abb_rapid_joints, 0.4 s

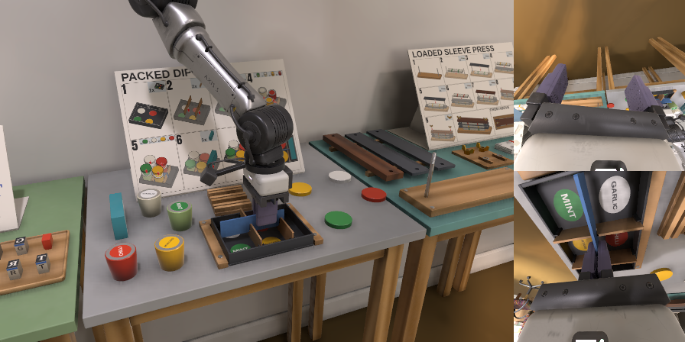R joints -16 34 -47 91 11 -55 -61, 137 -244 845, 0 0 -100, -94 -34 0, 2. L joints 17 22 -36 97 28 -97 36, 440 179 1056, 0 0 -100, 0 -100 0, 94. Torso joints 688. Base. Camera 760 -262 1231, -91 1 -42, 1 100 -1
T_ROB_R: MoveAbsJ [-16.5,34.3,-47.1,90.9,11.3,-55.0,-61.0], vmax, fine, tool0;
T_ROB_R: g_MoveTo 2.3;
T_ROB_L: MoveAbsJ [17.1,22.4,-36.1,96.8,28.1,-97.3,36.3], vmax, fine, tool0;
T_ROB_L: g_MoveTo 94.0;
Set_torso [687.5];
Set_base [0.0,0.0,0.0];

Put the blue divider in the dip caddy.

T_ROB_R: MoveAbsJ [-15.9,33.3,-47.4,88.3,11.2,-53.5,-61.4], vmax, fine, tool0;
T_ROB_R: g_MoveTo 0.0;
Set_base [0.0,0.1,0.0];
